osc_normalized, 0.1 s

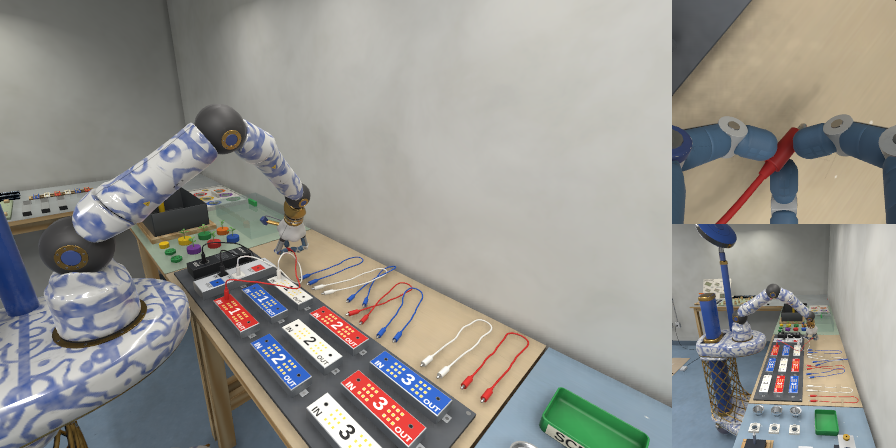R 594 126 40, 11 43 -90, 96 19 21, 12, tips 0 -14 132, 14 7 132, -12 7 131. Base. Camera 53 -718 538, 62 69 -37, 75 -66 1

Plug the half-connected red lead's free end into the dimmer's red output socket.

[0.000, 0.000, 0.003, 0.000, 0.000, 0.000, 1.00, 0.000, 0.000, 0.000, 0.000, 0.000, 0.000, 0.000, 0.000, 0.000, 0.000, 0.000, 0.000]
